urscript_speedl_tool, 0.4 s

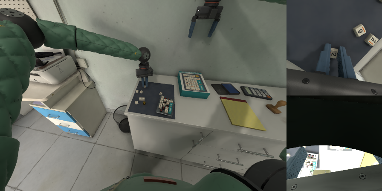R 327 139 636, 0 100 0, 99 0 11, 110. L 11 440 553, 5 98 -20, -97 0 -25, 15. Camera 465, 0 70 71, 100 0 0

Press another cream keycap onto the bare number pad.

speedl(in_tool([0.000, 0.000, 0.000, 0.00, 0.00, 0.00]), a=5) # right
rq_move(0) # right
speedl(in_tool([0.034, -0.002, -0.067, -0.04, 0.01, 0.17]), a=5) # left
rq_move(232) # left
